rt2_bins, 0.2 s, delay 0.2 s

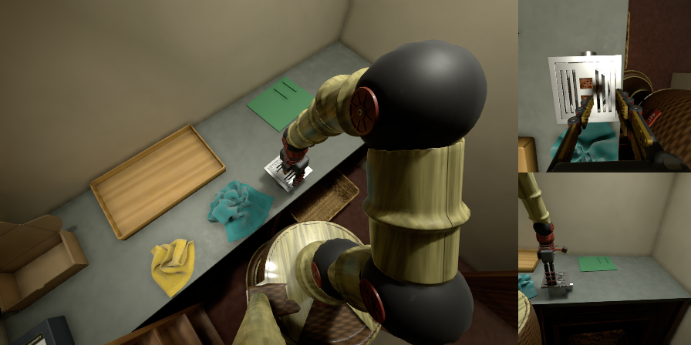R 384 18 116, 2 -8 -100, -80 -60 4, 45. Base. Head -6 65. Camera 36 186 930, 42 -5 -91, -11 -99 0

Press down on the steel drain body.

0 128 128 128 128 128 128 138 128 128 128 128 128
